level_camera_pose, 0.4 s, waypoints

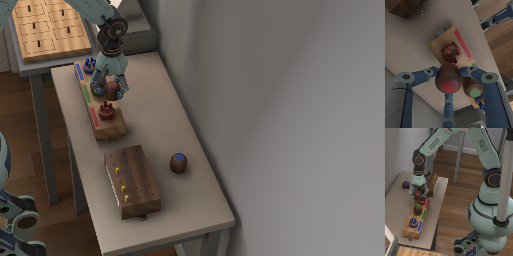R -146 1296 1372, 0 100 0, -72 0 70, 47, tips 0 -32 146, 27 16 146, -27 15 146. Base. Camera 1427, 5 72 69, 100 -7 0
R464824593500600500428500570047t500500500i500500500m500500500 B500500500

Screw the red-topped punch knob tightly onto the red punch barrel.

R460824585500600499407500538032t500516494i480488492m521489491
